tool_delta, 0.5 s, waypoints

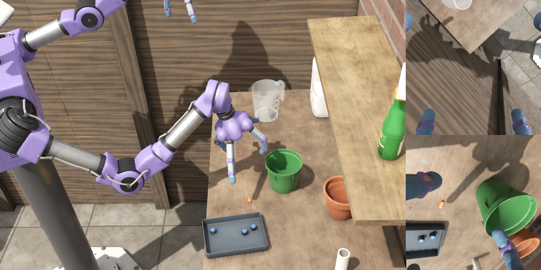R 51 1110 1153, 33 94 -1, 88 -31 -37, 105, tips 0 -69 179, 140 0 162, 0 56 179, -146 0 157. L -96 747 1571, 26 97 1, -5 2 -100, 195, tips 0 110 179, 110 0 179, 0 -110 179, -110 0 179. Camera 1268, -6 66 75, 100 9 0

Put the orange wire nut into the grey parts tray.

R412511551517486502454t500524498i505500495m500475483r500500500 L500500500500500500500
